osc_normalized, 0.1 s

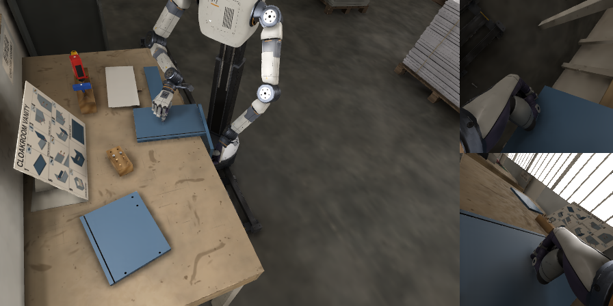R 547 -55 876, 40 8 -91, 90 16 40, 0, tips 21 44 80, 18 47 124, 6 44 75, -10 41 66, -23 39 60. L 503 183 647, 81 -57 -11, -19 -44 88, 0, tips 21 -44 81, 16 -56 127, 6 -44 75, -10 -40 66, -22 -39 60. Base. Camera 1385 538 1888, -63 -16 -76, -43 89 16

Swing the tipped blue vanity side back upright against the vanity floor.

[0.000, 0.000, 0.000, 0.000, 0.000, 0.000, 1.00, 0.000, 0.000, 0.000, 0.000, 0.000, 0.000, 0.000, 0.000, 0.000, 0.000, 0.000, 0.000, 0.000, 0.000, 0.000, 0.025, 0.026, 0.044, 0.032, -0.040, 0.008, 1.00, 0.000, 0.000, 0.000, 0.000, 0.000, 0.000, 0.000, 0.000, 0.000, 0.000, 0.000, 0.000, 0.000, 0.000, 0.000, 0.000, 0.000, 0.000]
